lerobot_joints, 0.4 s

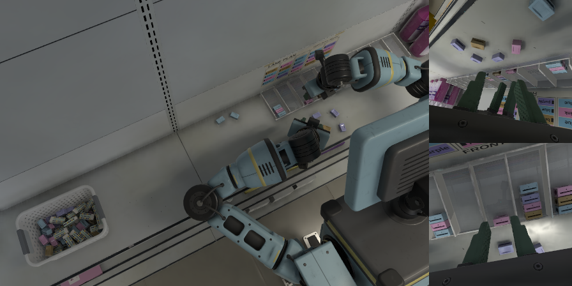R joints 118 21 -77 93 -95 101 -111, 529 -69 1059, 16 0 -99, 3 -100 0, 31. L joints 113 36 -71 130 -107 71 -133, 425 8 1097, 39 -57 -72, 78 62 -7, 44. Torso joints 429. Base. Camera 177 484 2136, 30 -16 -94, -44 -90 1
{"right_j1.pos": 117.7, "right_j2.pos": 21.1, "right_j3.pos": -77.3, "right_j4.pos": 92.8, "right_j5.pos": -95.0, "right_j6.pos": 100.7, "right_j7.pos": -110.9, "right_grip.pos": 28, "left_j1.pos": 112.9, "left_j2.pos": 35.9, "left_j3.pos": -71.3, "left_j4.pos": 130.4, "left_j5.pos": -107.2, "left_j6.pos": 70.5, "left_j7.pos": -132.6, "left_grip.pos": 40, "t1.pos": 429.2, "forward.pos": 0.0, "left.pos": 0.0, "turn_left.pos": 0.0}

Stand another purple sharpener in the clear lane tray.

{"right_j1.pos": 121.8, "right_j2.pos": 30.9, "right_j3.pos": -81.2, "right_j4.pos": 104.8, "right_j5.pos": -82.4, "right_j6.pos": 100.1, "right_j7.pos": -116.9, "right_grip.pos": 28, "left_j1.pos": 113.0, "left_j2.pos": 35.9, "left_j3.pos": -71.2, "left_j4.pos": 130.4, "left_j5.pos": -107.0, "left_j6.pos": 70.6, "left_j7.pos": -132.7, "left_grip.pos": 40, "t1.pos": 428.6, "forward.pos": 0.0, "left.pos": 0.2, "turn_left.pos": 0.0}
